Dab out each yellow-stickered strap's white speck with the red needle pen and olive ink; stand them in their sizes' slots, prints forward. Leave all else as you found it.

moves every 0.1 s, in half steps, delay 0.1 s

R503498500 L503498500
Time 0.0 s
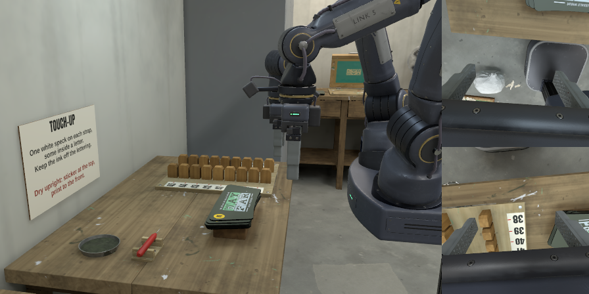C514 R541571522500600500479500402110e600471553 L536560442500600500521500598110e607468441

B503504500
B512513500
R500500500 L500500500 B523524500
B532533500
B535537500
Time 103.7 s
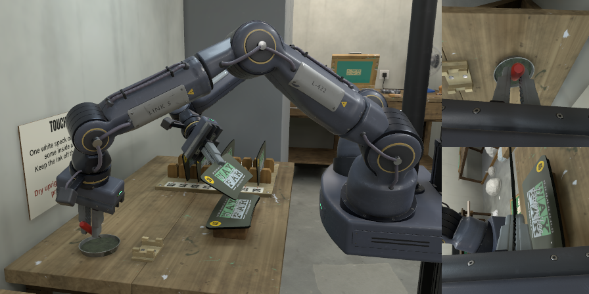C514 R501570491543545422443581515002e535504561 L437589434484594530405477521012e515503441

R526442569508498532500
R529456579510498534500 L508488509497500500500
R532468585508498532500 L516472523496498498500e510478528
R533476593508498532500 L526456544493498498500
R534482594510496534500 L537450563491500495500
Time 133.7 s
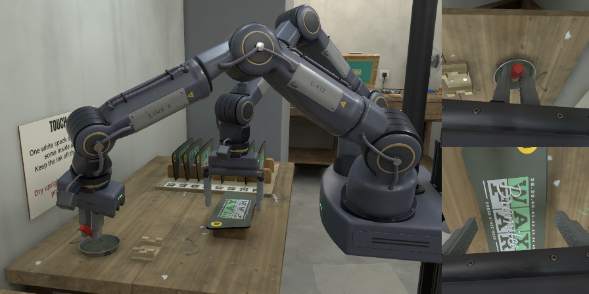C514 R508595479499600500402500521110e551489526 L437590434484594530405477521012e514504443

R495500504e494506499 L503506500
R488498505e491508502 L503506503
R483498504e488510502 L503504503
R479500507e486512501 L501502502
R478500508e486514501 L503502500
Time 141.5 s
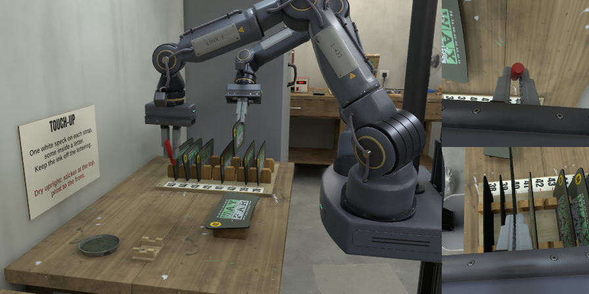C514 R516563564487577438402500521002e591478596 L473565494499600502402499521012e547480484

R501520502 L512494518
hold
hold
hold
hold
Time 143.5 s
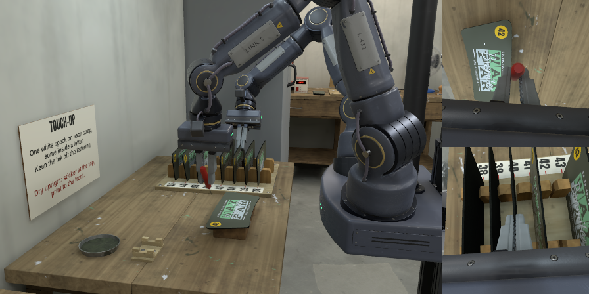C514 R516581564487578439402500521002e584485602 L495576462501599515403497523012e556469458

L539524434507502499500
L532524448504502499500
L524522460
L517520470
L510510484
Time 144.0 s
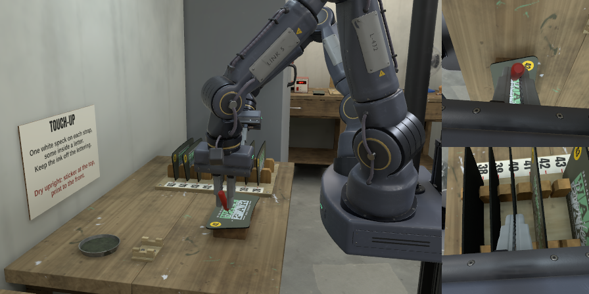C514 R516581564487578439402500521002e584485602 L503582449502598519403497525012e557469449

L505502496
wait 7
R503498500500500500500
hold
L503498500
R502498499
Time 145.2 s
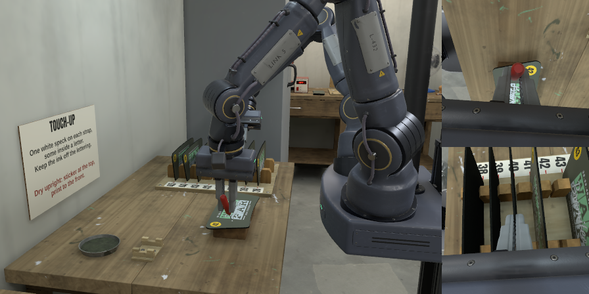C514 R516581564487578439402500521002e584485602 L503583448502598519403497525012e556469449

hold
hold
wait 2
R502498499500500500514 L504502507
L505506512
L504506507
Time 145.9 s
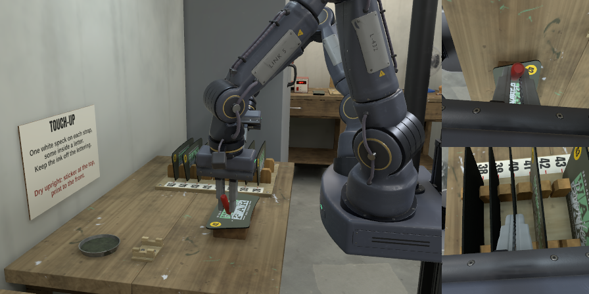C514 R516581564487578439402500521002e584485602 L504583449502598519403497525012e556469449

hold
L502504499
L502504499
L502500499
hold
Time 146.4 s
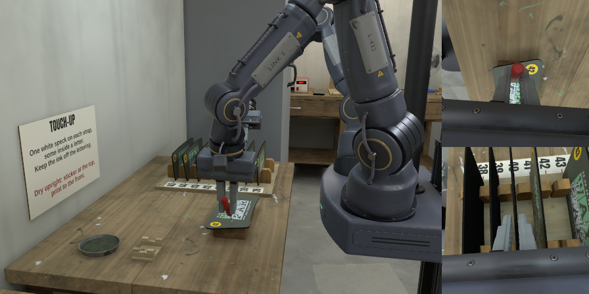C514 R516581564487578439402500521016e584485602 L504584450502598519403497525012e555469450

hold
L500500500
L502500499
L503498497
hold
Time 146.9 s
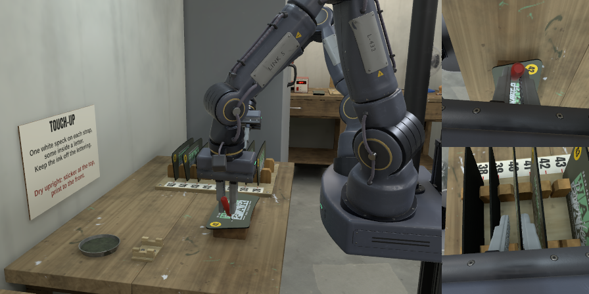C514 R516581564487578439402500521016e584485602 L504584450502598519403497525012e555469450

L503500497
L502500499
L500498500
L499498498
L499500498
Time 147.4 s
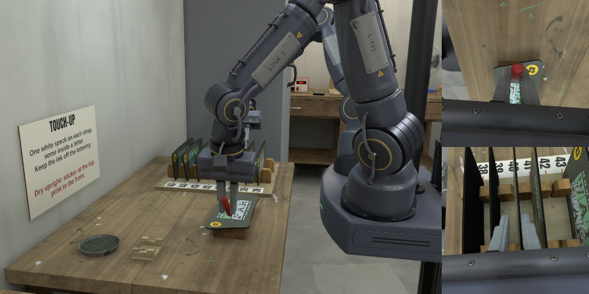C514 R516581564487578439402500521016e584485602 L504584450502598519403497525012e555469450

hold
L503498500
L504498499
L504500499
L503500497
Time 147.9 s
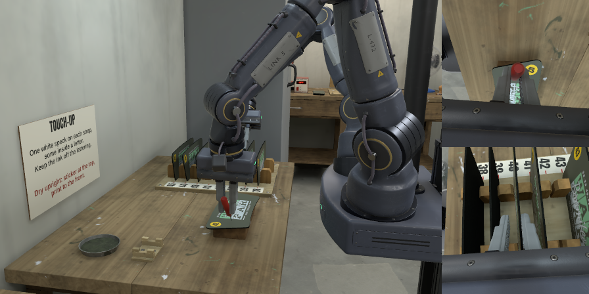C514 R516581564487578439402500521016e584485602 L504584450502598519403497525012e555469450

L500498497
hold
L500500500
L502498499
L502494499
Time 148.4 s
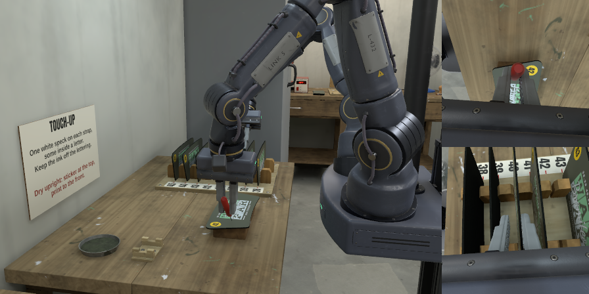C514 R516581564487578439402500521016e584485602 L504584449502598519403497525012e555469449

L500492497
L502490496
L502494496
hold
hold
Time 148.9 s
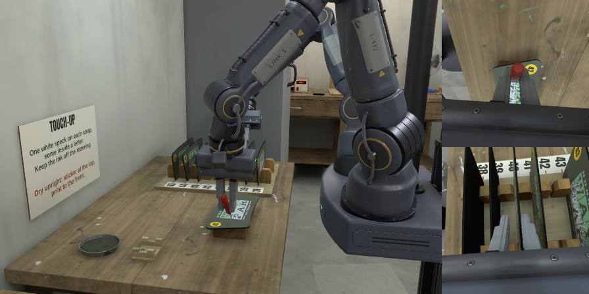C514 R516581564487578439402500521016e584485602 L504583449502598519403497525012e556469449

hold
hold
R503500500
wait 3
R502478496 L490488498507498499500
R500454490500502500540 L477480498516498497500
R495434473503502497540 L465484495523500494500
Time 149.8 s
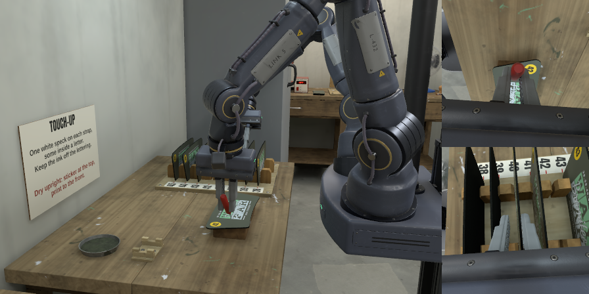C514 R516578563487578439402500521016e586482600 L502581449502597522403497524012e555470447

R493430457506504492540 L456494495529500491500
R488450432513508484540 L448502494534500490500
R487482415518512478540 L445506493533498493500
R484500409519514476540 L445508493533498493500
R485506406522514477531 L448508494534500490500
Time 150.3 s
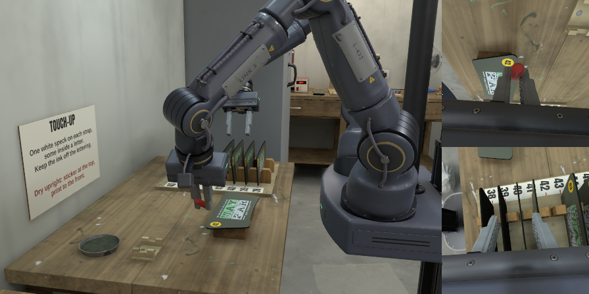C514 R514566549492584447404508527053e585477591 L490581447509589546403498523012e540478444

R483512405522512477500 L448510494534500490500
R483516405521512478500 L448510494532498492500
R485522406517512480500e422518443 L447518492530498493500
R486530408516512482500e421524439 L447528492526498494500
R486536411516512482500e421530430 L451536494522498495500
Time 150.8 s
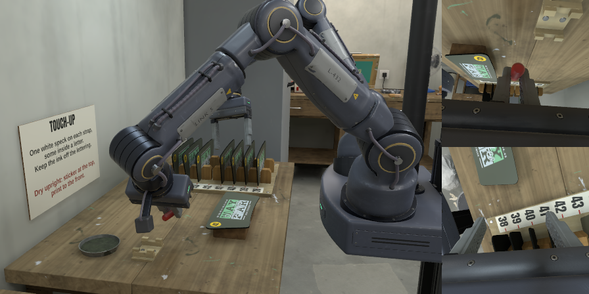C514 R508571521508594466412523542084e562480574 L474585445516568572402500522012e518501434

R484540412514510483500 L459540495517498496500
R485544413513508484500 L471538496512498498500
R485548416511508485500 L479528497506500501500
R486548421511508488500 L490514500503500500500
R488546429510508490500 L498502501
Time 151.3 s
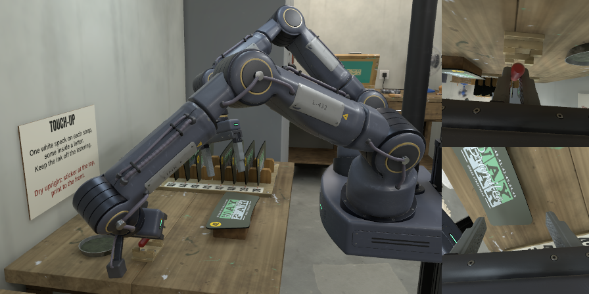C514 R504582499520595477420529552084e547489556 L464594443517558579402500521012e511515429

R493546441506506492500
R495544460503502497500
R498538473
R499530480500500500500
R501518489
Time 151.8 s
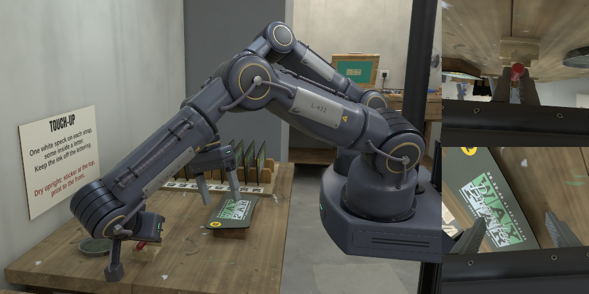C514 R501596484525595482424531557084e537501540 L464595443517558580402500521012e511516429

hold
hold
hold
hold
R503498503
L503498503
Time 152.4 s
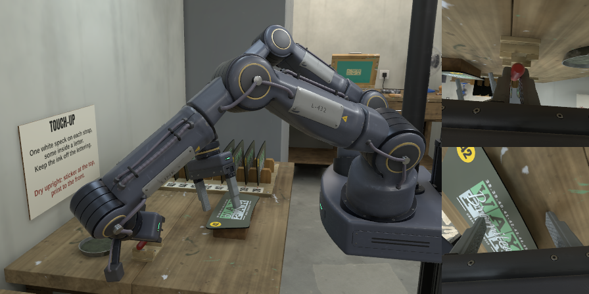C514 R501597483525595482424531557084e537501540 L464595443517558580402500521012e511516429

hold
hold
hold
R501504504
R501510504500502500500
R501510504
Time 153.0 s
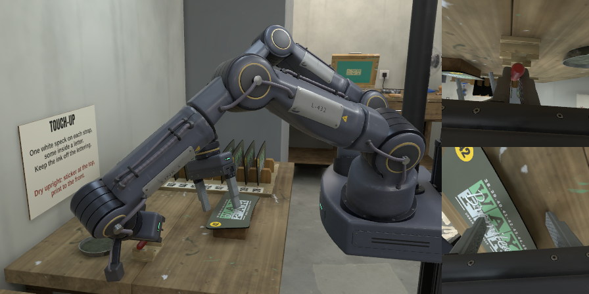C514 R501598484525595482424531557084e537501540 L464595444517558580402500521012e511516429

R500506503
R494502502
R488502505
R482502507
R482502507
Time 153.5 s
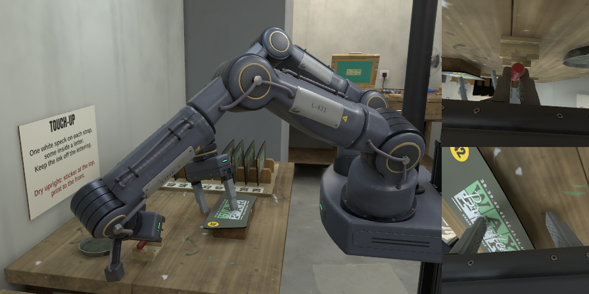C514 R499599484525595481425532557084e536503540 L464595444517558580402500521012e511516429

R487498506
R493494504e497504505
hold
R501496502
hold
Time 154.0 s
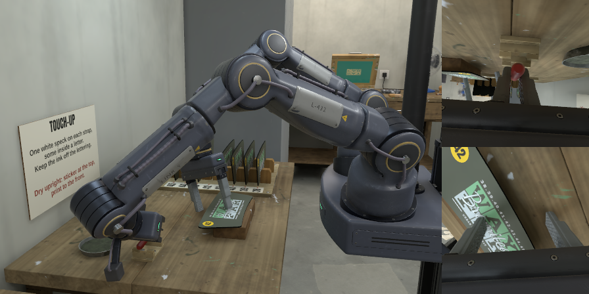C514 R496598485525595481424531558084e535505540 L464595444517558580402500521012e511516429

hold
R506492501488502495500
R509486498476502486500
R510484500470502483500
R509484498469504481500
R509484498468504480500
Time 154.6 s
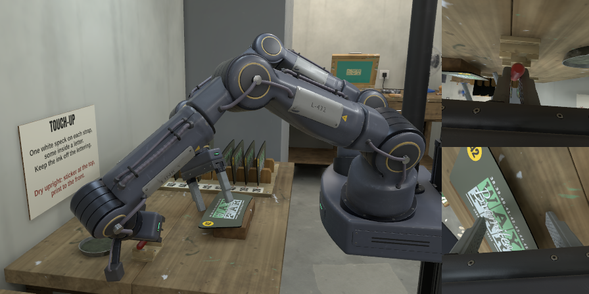C514 R498596484533588465429548552084e533507547 L464595444517558580402500521012e511516429

R510484500468504480500
R508484501466504481500
R508484501466504481500
R508486501468504480500 L503504500
R508486501468502480500 L503510500
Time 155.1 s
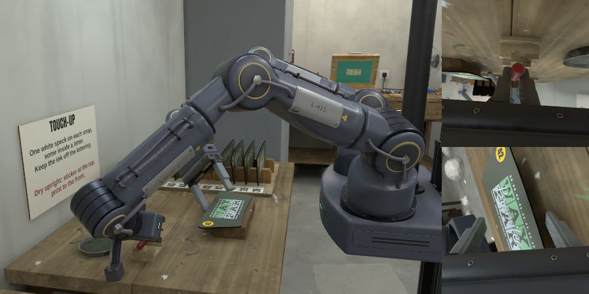C514 R499592484546565440442573536084e529516560 L464595444517558580402500521012e511516429

R507488502469502481500 L501512502
R507490505469504481500 L501512502
R508490504472504482500 L503508503
R505492503476502486500 L504506502
R504494502485502492500 L503502500
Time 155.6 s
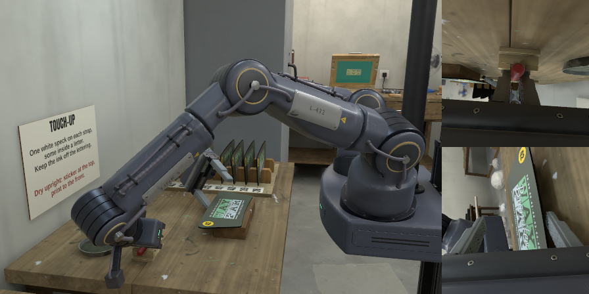C514 R501589484553537424458589514084e526529569 L464598444517558580402500521012e510518428

R504496502493502495500
R503498500496500498500 L501500502
hold
hold
R504498502500500500460 L501500502498500501519
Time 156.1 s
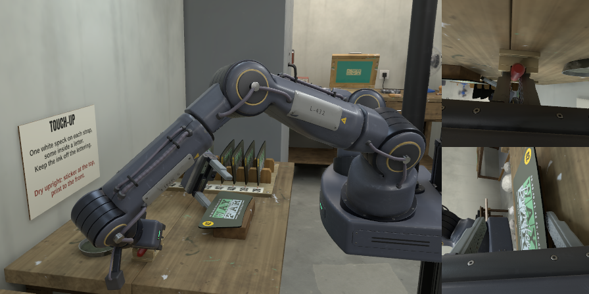C514 R501589484554531422460591509084e526533571 L464599444517558580402500521012e510519428

R504498502500500500460
R501498502500500500460
Re498510501
R503500500500500500460
R504500502500500500460 L504496502
